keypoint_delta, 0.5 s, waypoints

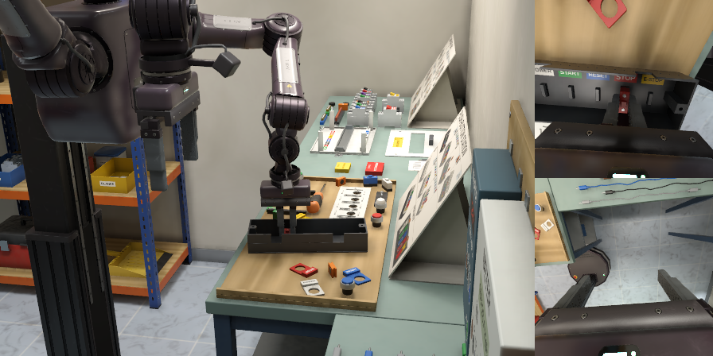R -139 310 881, 0 100 0, -24 0 -97, 110. L 19 672 1422, 1 100 0, -100 1 6, 14. Base. Camera 711, -1 35 94, 100 4 0

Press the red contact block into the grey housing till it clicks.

R498499501501500499501499499 L501497500511499498484499500 B500500500
